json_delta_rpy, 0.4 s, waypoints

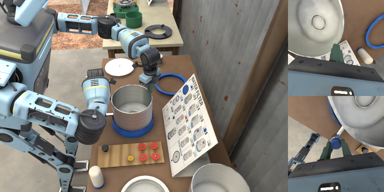R 333 -11 125, 0 1 -100, 75 -67 -1, 31. L 587 29 192, 1 1 -100, 72 69 1, 0. Base. Camera 517 -806 962, 3 72 -69, 100 -5 -1

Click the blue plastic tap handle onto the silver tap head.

{"right": {"position": {"x": 0.0, "y": 0.0, "z": -10.0}, "rotation": {"roll": -0.1, "pitch": 0.0, "yaw": -0.4}, "grip": 0.00}, "left": {"position": {"x": 0.1, "y": -0.2, "z": -6.0}, "rotation": {"roll": 0.0, "pitch": 0.4, "yaw": 0.0}}, "base": {"forward": -0.2, "left": -0.2, "turn_left": 0.0}}
